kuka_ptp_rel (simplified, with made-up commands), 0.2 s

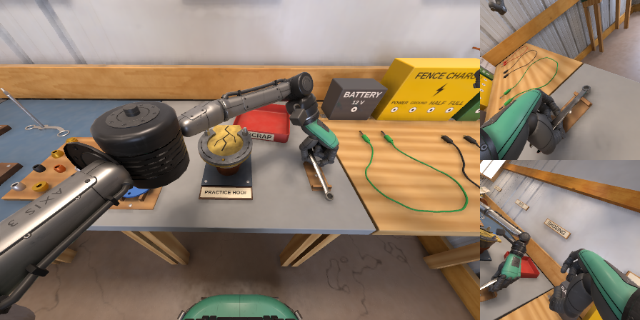R joints 107 115 -79 113 151 -47 -55, 446 -403 243, 52 39 -76, 61 44 65, 16, tips 17 25 106, 17 69 108, 6 43 75, -10 41 66, -21 39 59. L joints 99 -13 -89 42 121 -73 -55, 490 -213 20, -13 5 -99, 30 95 1, 0, tips 16 -41 106, 19 -50 108, 7 -45 63, -10 -43 57, -22 -42 51. Torso joints 170. Base. Head 0 34. Camera 183 -1 372, 68 0 -73, 0 -100 0

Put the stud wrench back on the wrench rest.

R: PTP_REL {A1 0.06, A2 0.01, A3 -0.12, A4 -0.16, A5 0.12, A6 -0.11, A7 -0.17}
L: PTP_REL {A1 -1.68, A2 5.16, A3 0.27, A4 8.95, A5 -2.43, A6 7.50, A7 -0.45}
L: SET_thumb({thumb_x 1.0, thumb_y -4.0, thumb_z -3.1})
L: SET_index({index_x 1.0, index_y 3.9, index_z -3.1})
